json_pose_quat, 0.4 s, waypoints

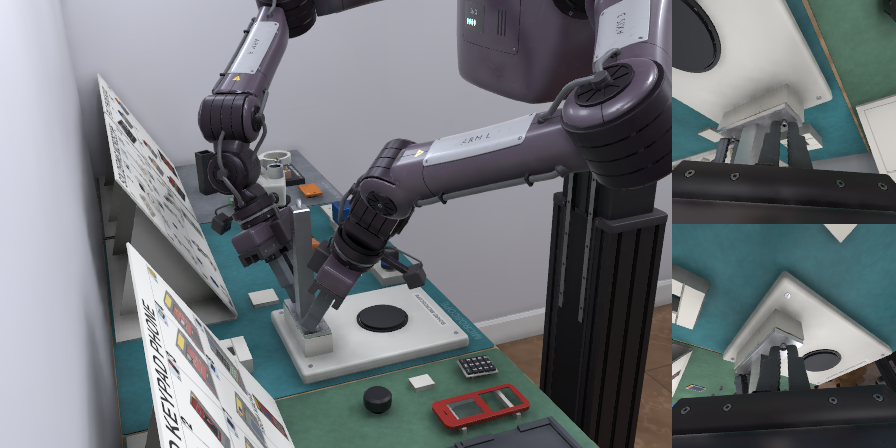R 450 10 73, -32 37 -87, -76 -66 0, 8. L 452 94 73, 39 -31 -86, 61 79 -1, 8. Base. Camera 686 956 595, -28 -88 -39, -95 32 -4
{"right": {"position": [0.450, 0.010, 0.073], "rotation": [0.106, -0.880, 0.401, 0.229], "gripper": 0.008}, "left": {"position": [0.452, 0.094, 0.073], "rotation": [0.245, 0.309, 0.915, -0.088], "gripper": 0.008}, "base": [0.000, 0.000, 0.000]}

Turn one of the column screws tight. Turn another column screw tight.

{"right": {"position": [0.450, 0.011, 0.072], "rotation": [0.195, -0.624, 0.739, 0.164], "gripper": 0.000}, "left": {"position": [0.451, 0.093, 0.072], "rotation": [0.184, 0.674, 0.692, -0.182], "gripper": 0.000}}
